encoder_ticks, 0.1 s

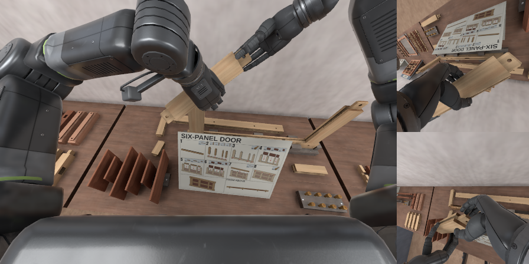R joints 86 46 -49 101 102 -88 93, 436 -107 499, -31 79 -53, 82 -7 -57, 48, tips 15 16 124, 21 78 126, 4 78 126, -13 78 122, -28 81 109. L joints 97 23 -70 123 77 -89 -53, 383 -4 427, 86 1 -51, 40 61 69, 52, tips 15 -13 124, 21 -80 125, 5 -81 125, -12 -82 122, -28 -83 109. Torso joints 392. Base. Head 0 55. Camera 64 0 675, 57 0 -82, 0 -100 0
3022,2569,1486,3194,3208,1043,3103,48,15,16,124,21,78,126,4,78,126,-13,78,122,-28,81,109,3156,2304,1254,3453,2928,1031,1443,52,15,-13,124,21,-80,125,5,-81,125,-12,-82,122,-28,-83,109,392,0,0,2048,2047,2673

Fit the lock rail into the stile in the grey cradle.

3010,2562,1480,3225,3193,1063,3130,48,15,15,124,21,78,126,4,78,126,-13,79,122,-28,81,109,3156,2305,1254,3453,2929,1031,1444,38,14,-43,117,21,-64,123,4,-73,124,-12,-75,121,-28,-82,109,392,0,0,2048,2047,2672
